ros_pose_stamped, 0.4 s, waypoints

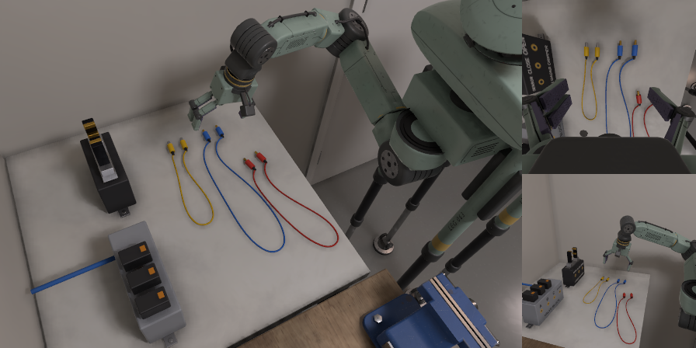R 619 -244 148, 26 -16 -95, -96 -13 -24, 119. Base. Camera 804 406 877, -25 -52 -81, -93 35 7
pose: {position: {x: 0.6185, y: -0.2439, z: 0.1480}, orientation: {x: -0.736, y: 0.659, z: -0.153, w: 0.027}}
gripper: {position: 0.1189}
base: {forward: 0.0000, left: 0.0000, turn_left: 0.000}

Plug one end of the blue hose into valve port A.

pose: {position: {x: 0.6240, y: -0.3068, z: 0.1049}, orientation: {x: -0.741, y: 0.663, z: -0.102, w: -0.009}}
gripper: {position: 0.0700}
base: {forward: -0.0001, left: 0.0000, turn_left: 0.000}
